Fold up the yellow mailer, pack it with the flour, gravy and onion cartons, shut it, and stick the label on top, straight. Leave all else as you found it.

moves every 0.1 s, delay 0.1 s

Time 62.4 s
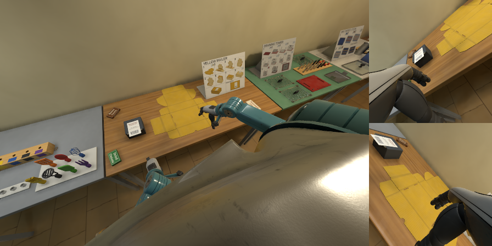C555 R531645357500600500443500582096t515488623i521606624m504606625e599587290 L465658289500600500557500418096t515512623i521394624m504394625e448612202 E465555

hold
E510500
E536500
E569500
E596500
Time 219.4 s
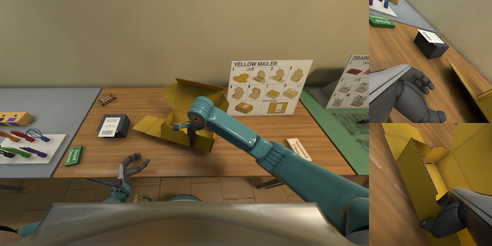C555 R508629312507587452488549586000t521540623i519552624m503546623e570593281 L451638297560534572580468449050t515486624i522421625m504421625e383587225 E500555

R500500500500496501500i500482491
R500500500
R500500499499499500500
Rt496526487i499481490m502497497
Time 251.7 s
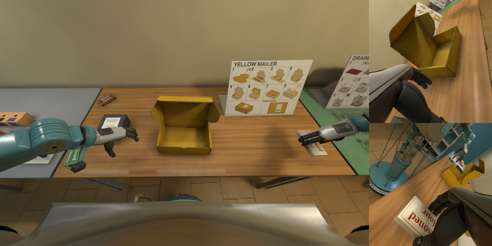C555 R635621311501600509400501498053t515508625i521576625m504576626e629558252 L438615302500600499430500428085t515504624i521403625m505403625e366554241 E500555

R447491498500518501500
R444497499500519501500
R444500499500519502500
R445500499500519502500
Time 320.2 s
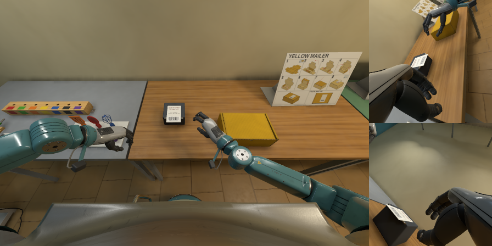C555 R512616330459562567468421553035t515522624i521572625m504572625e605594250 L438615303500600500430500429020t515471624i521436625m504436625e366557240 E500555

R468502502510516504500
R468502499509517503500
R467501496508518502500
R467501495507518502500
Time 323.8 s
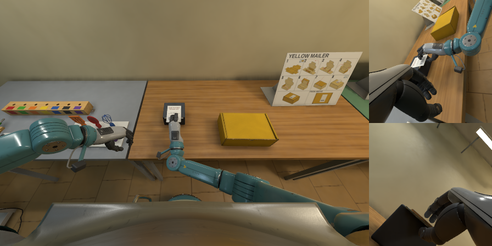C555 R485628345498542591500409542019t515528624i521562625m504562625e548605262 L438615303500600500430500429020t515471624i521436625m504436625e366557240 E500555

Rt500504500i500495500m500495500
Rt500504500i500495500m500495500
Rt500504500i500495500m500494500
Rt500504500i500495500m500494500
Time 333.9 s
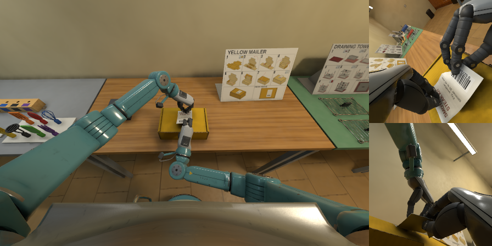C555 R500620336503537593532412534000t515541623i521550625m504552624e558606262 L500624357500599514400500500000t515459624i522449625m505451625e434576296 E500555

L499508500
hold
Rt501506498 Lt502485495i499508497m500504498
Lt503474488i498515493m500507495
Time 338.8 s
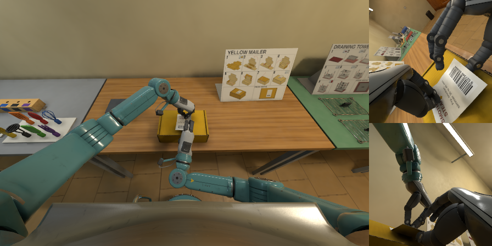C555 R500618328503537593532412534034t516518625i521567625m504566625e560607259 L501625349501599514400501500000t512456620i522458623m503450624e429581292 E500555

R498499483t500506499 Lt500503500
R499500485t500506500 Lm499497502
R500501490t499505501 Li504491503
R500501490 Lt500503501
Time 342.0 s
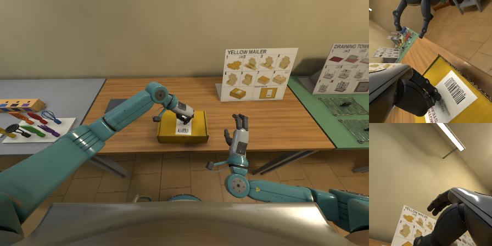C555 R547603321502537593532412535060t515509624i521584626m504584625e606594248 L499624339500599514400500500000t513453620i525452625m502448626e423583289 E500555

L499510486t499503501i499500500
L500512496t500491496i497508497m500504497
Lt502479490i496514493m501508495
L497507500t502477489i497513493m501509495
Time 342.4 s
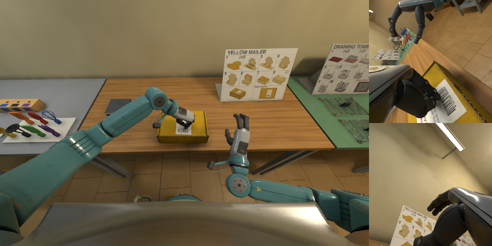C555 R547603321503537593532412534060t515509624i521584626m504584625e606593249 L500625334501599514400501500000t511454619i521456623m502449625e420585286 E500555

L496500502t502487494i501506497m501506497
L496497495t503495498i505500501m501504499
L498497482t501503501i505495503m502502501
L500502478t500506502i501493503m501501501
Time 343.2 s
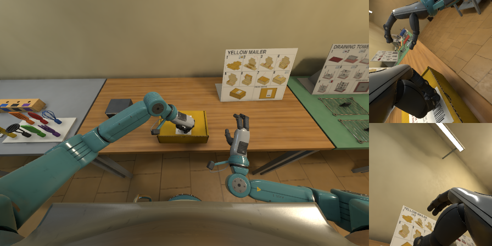C555 R547603321503537593532412534060t515509624i521584626m504584625e606593249 L500625327501599515400501500000t511458621i523454624m503449626e417587283 E500555

hold
Li500497501
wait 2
L497504501t499502501i501495502m499497501
L497498502499500501500t499511502i502487504m500489502
L499496503495500500500t499520502i501479503m499481502
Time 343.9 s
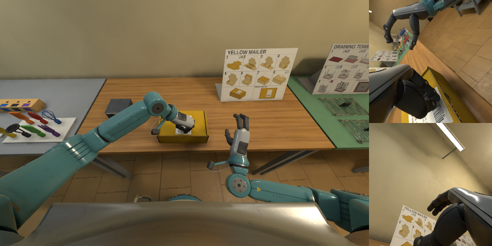C555 R547603321503537593532412534060t515509624i521584626m504584625e606593249 L499625327500599514400500500000t510459621i522453625m503448626e417587283 E500555

L501496504491500500500t501520501i501478501m500479501
L501498503493500500500t502513501i499484499m501487499
Lt503506500m501495498
Lt502501501i499496499
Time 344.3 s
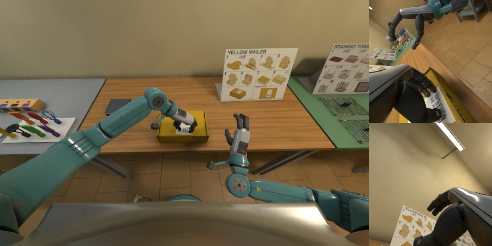C555 R547603321503537593532412534060t515509624i521584626m504584625e606593248 L499624328500600505400500500037t511480623i523428626m503427626e419586285 E500555

Lt502500501i499499499
Lm501500500
hold
Lt501499500
L500501500t501499500m500501500
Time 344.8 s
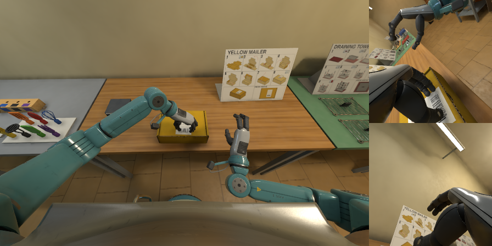C555 R547603321503537593532412534060t515509624i521584626m504584625e606593248 L499624328500600505400500500037t513480624i522428625m504427626e419585285 E500555

L500507500
L500513500t502499501i499500500
L500510500
L499509499
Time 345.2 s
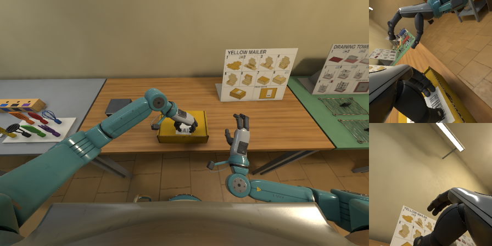C555 R547603321503537593532412534060t515509624i521584626m504584625e607593249 L500625328501600506400501500036t514479624i521428625m504428626e420586286 E500555

L499504500
L499498502
L499496513t502499500m500500499
L500497523
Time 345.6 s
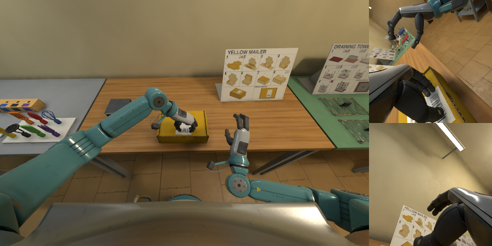C555 R547603321503537593532412535060t515509624i521584626m504584625e606593248 L499624329500600505400500500036t515478625i521428625m504428626e420586285 E500555

L500505518
L500511507t500501500
L500510500m500500501
L499509499t498500500
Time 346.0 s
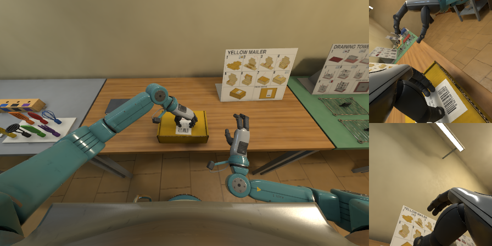C555 R547603321503537593532412534060t515509624i521584626m504584625e607593249 L500625335501600505400501500036t516479624i521428625m504428625e423584289 E500555

L499504499
L499498502i501500500
L499496513t498500500i501500500
L500497523
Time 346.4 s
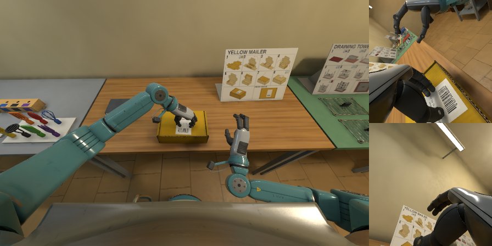C555 R547603321503537593532412534060t515509624i521584626m504584625e607593248 L499624337500600505400500500036t515479624i521428625m504428626e424583289 E500555

L500505518
L500511507t501500500
L500510501
L499509500
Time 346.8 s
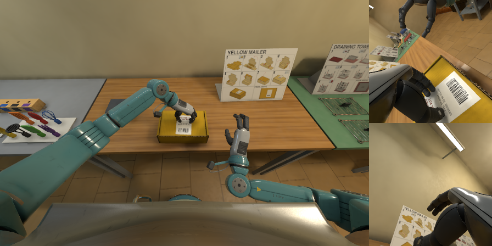C555 R547603321503537593532412534060t515509624i521584626m504584625e607593249 L500625342501600505400501500037t515480624i522428625m504428626e427581291 E500555

L499504500
L498498502t499498500i499499500
L499496513m500499499
L500497524
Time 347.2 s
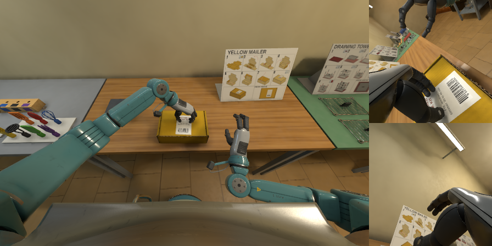C555 R547603321503537593532412535060t515509624i521584626m504584625e606593248 L499624342500600505400500500036t515479624i521428625m504428626e427581291 E500555

L501505518
L500511507m500500501
L499510501m500500501
Lm500499500
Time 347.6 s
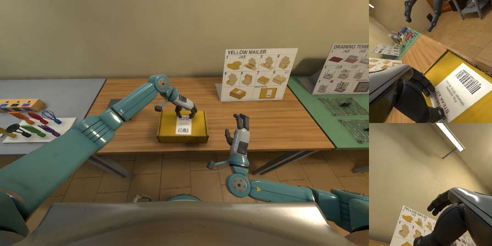C555 R547603321503537593532412534060t515509624i521584626m504584625e607593249 L500625349501600505400501500036t516479624i521427625m504427625e432578295 E500555

Lt500495500i500503500m500501500
Lt500493499i500504499m500502499
Lt500492499i500505500
Li500504500
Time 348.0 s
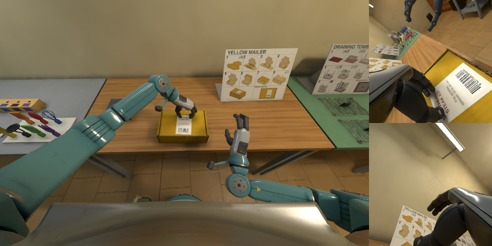C555 R547603321503537593532412534060t515509624i521584626m504584625e607593249 L500625349500600505400500500034t516478624i521429625m504429625e432578295 E500555

L499508499t499495499i500501500
L499503499t499497500
L501498499t499498500i500499500
L511496500t500500501m500499500
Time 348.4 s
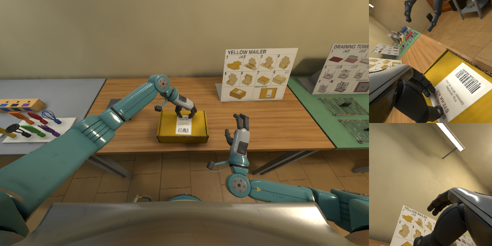C555 R547603321503537593532412534060t515509624i521584626m504584625e606593248 L499624349500600505400500500030t515475624i521431625m504429624e431578294 E500555

L522496500t500504501i500497501m500498501
L528498501
L523500501
L511500501
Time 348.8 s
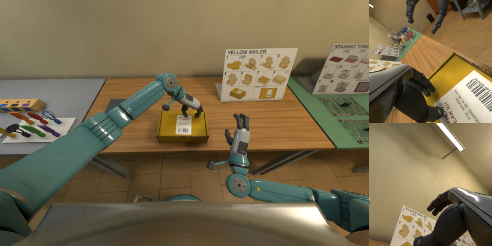C555 R547603321503537593532412534060t515509624i521584626m504584625e606593248 L508623349500600505400500500035t515478625i521428626m504427625e437577295 E500555

hold
hold
R501500499 L502507500
L504513501
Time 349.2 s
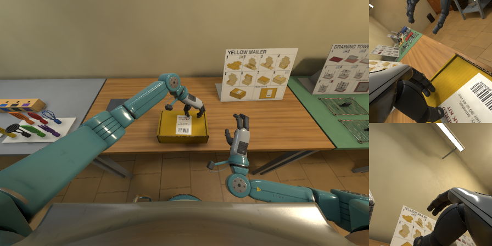C555 R547603321503537593532412534060t515509624i521584626m504584625e607593248 L510624349500600505400500500036t515479625i521428626m504427625e440576296 E500555

L503510500
L501509500
L500504500t499496500
L499498497t499495499
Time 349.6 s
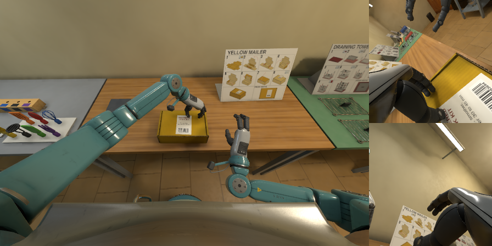C555 R547603321503537593532412534060t515509624i521584626m504584625e607593248 L511624350500600505400500500039t516482625i521428626m504427625e442576296 E500555

L499497486t499495499i501500500
L500498475
L499506480t500501500
L500512492
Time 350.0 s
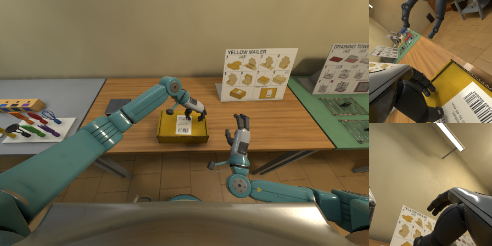C555 R547603321503537593532412534060t515509624i521584626m504584625e607593248 L511624343500600505400500500034t515477624i522428626m504427625e437579294 E500555

L500510500
L499508500i499499500
L499503500
L499498498t501500501
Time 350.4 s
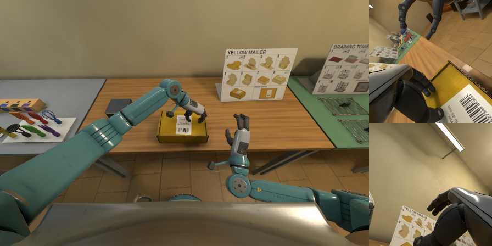C555 R547603321503537593532412534060t515509624i521584626m504584625e607593248 L511625342500600505400500500036t514479624i521428625m504427625e437580293 E500555

L499497487
L499498476
R500500499 L499506480
L500512493
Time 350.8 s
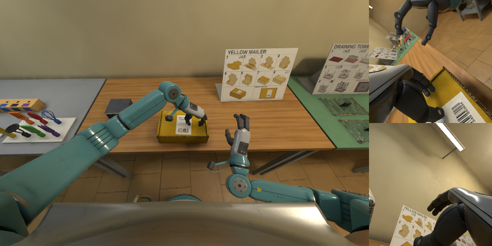C555 R547603321503537593532412534060t515509624i521584626m504584625e607593248 L511624335500600505400500500036t515479625i521428625m504427625e433583291 E500555

L501510500
L500509500
L499504500t500498500
L499498497t500497499
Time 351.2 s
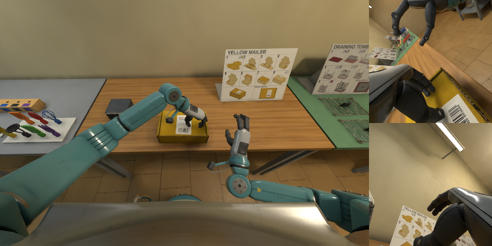C555 R547603321503537593532412534060t515509624i521584626m504584625e607593248 L511625335500600506400500500038t515481625i521428625m504427625e433583291 E500555

L499497486
L500498476
L500506481t500501500
L500512493
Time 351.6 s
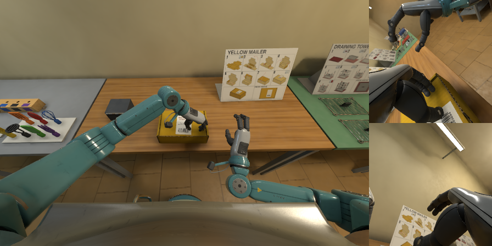C555 R547603321503537593532412534060t515509624i521584626m504584625e607593248 L511624328500600505400500500035t515478624i521428625m504427625e430585288 E500555

L500510500
Li501500500
Lt500500501
Li501499500
hold
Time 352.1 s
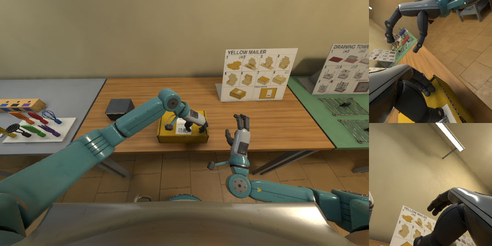C555 R547603321503537593532412534060t515509624i521584626m504584625e607593248 L511625328500600506400500500036t515479624i521428625m504427625e430586288 E500555

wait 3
R501500501
Lt501500501
Li499499500
hold
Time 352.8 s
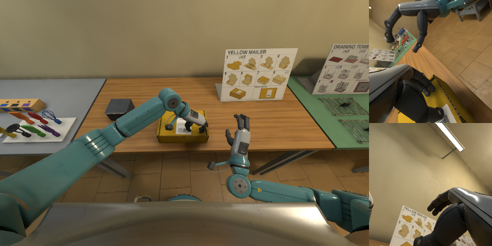C555 R547603321503537593532412534060t515509624i521584626m504584625e607593249 L511625328500600506400500500036t515479625i521427625m504427625e430586288 E500555

Li499500500
L498506500t501503500i500498500m500497500
L496490499t501510500i501492500m500492500
L491472497500498499500t501516500i501489500m500489500
L477469493500492499500t500512500
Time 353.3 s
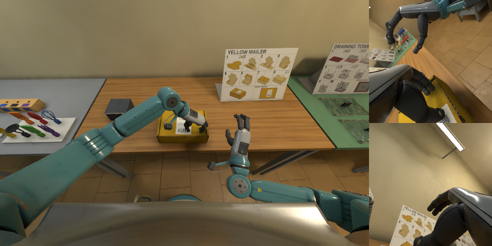C555 R547603321503537593532412535060t515509624i521584626m504584625e607593248 L509620327500600505400500499052t516487625i521420625m504420625e427585288 E500555

L462481488499488499500t499505500
L454494485498486499500t499500500
L452499484498485499500
L452500484499485500500t500499500
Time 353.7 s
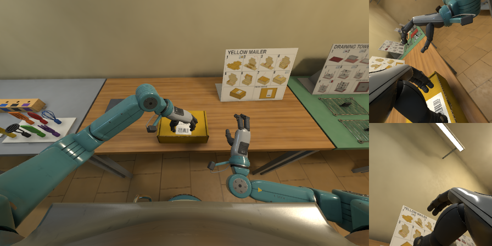C555 R547603321503537593532412534060t515509624i521584626m504584625e607593248 L494615322500600504402501482061t515492625i522416625m504416625e415586283 E500555

L452500484499485500500
L452501484499485500500
L452501484498485500500
L452500484498485500500
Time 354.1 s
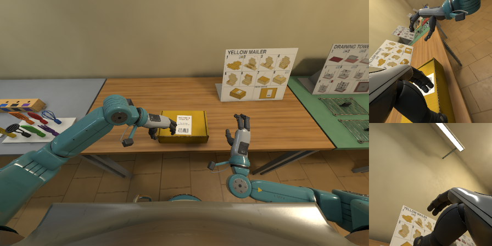C555 R547603321503537593532412534060t515509624i521584626m504584625e607593248 L474615315500600503408501460060t515491625i522416625m504416625e396586269 E500555

L452501484498485500500
L452501484499485500500
L452501484499485500500
L452501484499485500500
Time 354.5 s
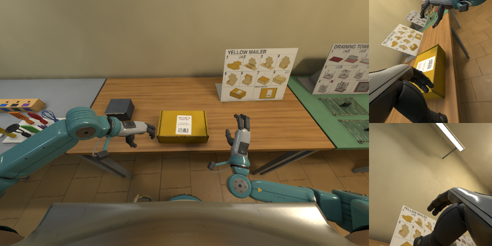C555 R547603321503537593532412534060t515509624i521584626m504584625e607593248 L451615307500600501421501439060t515491625i522416625m504416625e375573248 E500555

L455500485498486500500
L472500490499492500500
R500500500
hold
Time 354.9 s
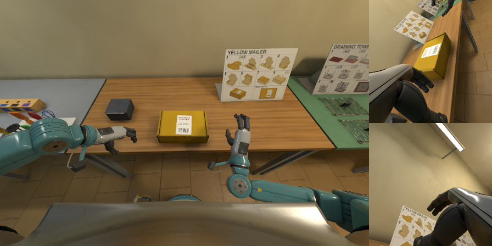C555 R547603321503537593532412534060t515509624i521584626m504584625e607593248 L438615302500600500430500429060t515491625i522416625m504416625e367558239 E500555

hold
hold
hold
hold
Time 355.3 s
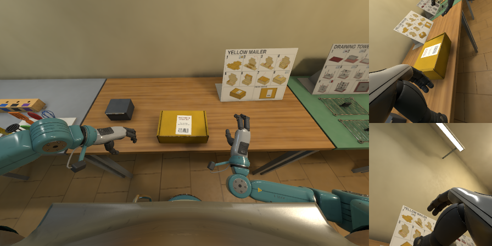C555 R547603321503537593532412534060t515509624i521584626m504584625e607593248 L438615303500600500429500429060t515491625i522416625m504416625e367558239 E500555

hold
hold
hold
hold
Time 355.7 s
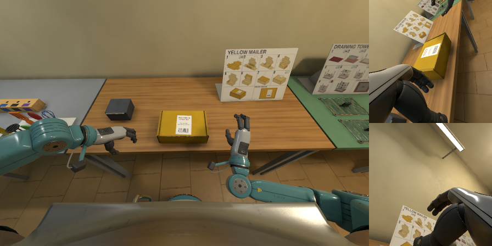C555 R547603321503537593532412534060t515509624i521584626m504584625e607593248 L438615303500600500429500429060t515491625i522416625m504416625e367558239 E500555

hold
hold
hold
hold
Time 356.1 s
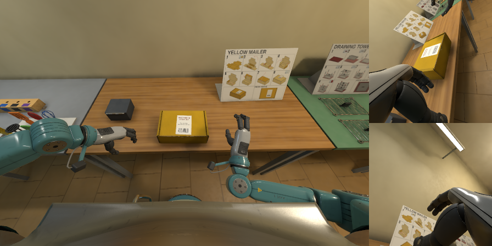C555 R547603321503537593532412534060t515509624i521584626m504584625e607593248 L438615303500600500429500429060t515491625i522416625m504416625e367558239 E500555

done
